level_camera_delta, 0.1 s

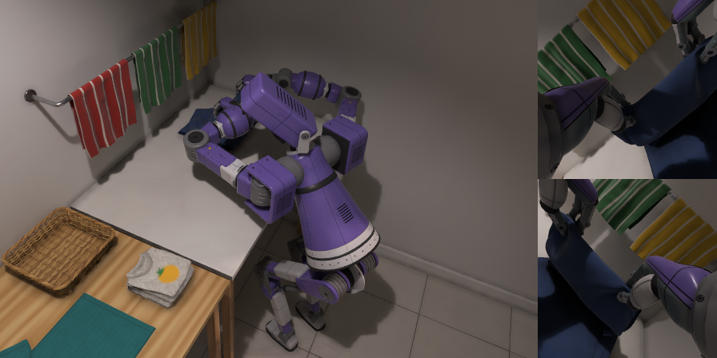R -68 1064 1668, -50 84 23, -86 -51 2, 0, tips 25 42 122, 23 60 127, 5 54 125, -12 49 122. L -144 1065 1503, -49 84 23, 68 53 -51, 2, tips 18 -39 124, 23 -57 127, 3 -56 126, -13 -50 122. Base. Camera 2032, 4 69 72, 100 -5 0

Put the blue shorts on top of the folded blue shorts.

R509510496500500499500t495529485i497474488m500491495r500500500 L508510496500500499498t502467483i496524489m501512495r501502500 B500500500
